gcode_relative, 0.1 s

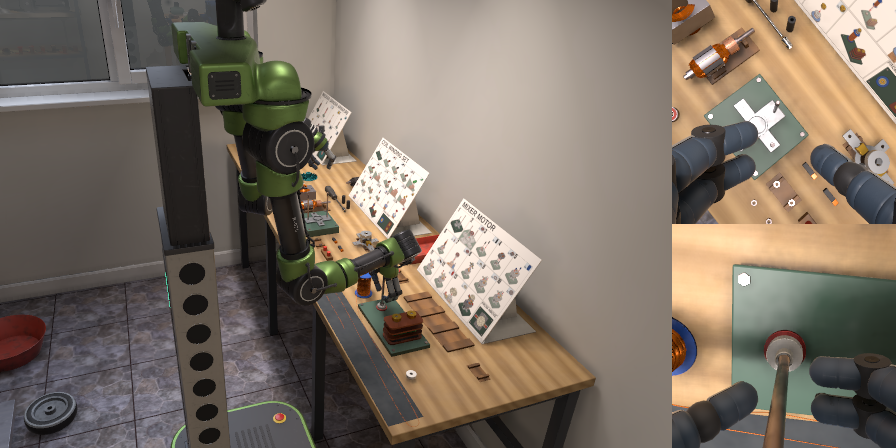R 452 -18 65, -1 5 -100, 20 -98 -6, 28, tips 0 -23 129, 12 22 131, -12 22 131. L 437 544 284, 32 27 -91, 73 -68 5, 33, tips 0 25 145, 12 -24 147, -12 -25 147. Base. Camera -198 -1322 1074, 31 83 -47, 94 -34 3

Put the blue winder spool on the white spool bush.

T1 G91 G1 X0.6 Y0.7 Z18.9 A0.0 B0.0 C0.0 S28.0
T2 G91 G1 X-0.1 Y-18.0 Z-4.0 A-0.8 B0.9 C0.0 S59.6
T2 M100 (thumb) 0.0 2.6 0.0
T2 M100 (index) 0.0 -2.6 0.0
T2 M100 (middle) 0.0 -2.5 0.0
